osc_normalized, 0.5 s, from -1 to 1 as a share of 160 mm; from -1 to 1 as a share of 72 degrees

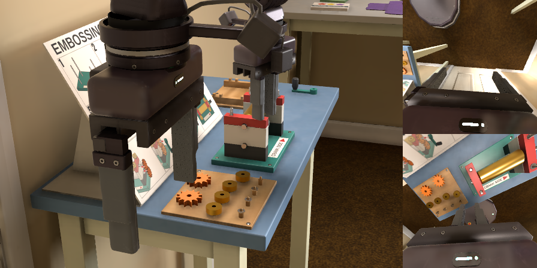R 483 -110 126, 0 0 -100, -38 -92 0, 22. L 433 421 242, 0 0 -100, 0 100 0, 110. Base. Camera 239 812 484, 34 -86 -39, -93 -35 -2

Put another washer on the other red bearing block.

[-0.047, 0.487, -0.294, 0.000, 0.000, 0.000, 0.60, 0.000, 0.002, -0.001, 0.000, 0.000, 0.000, -1.00, 0.000, 0.000, 0.000]
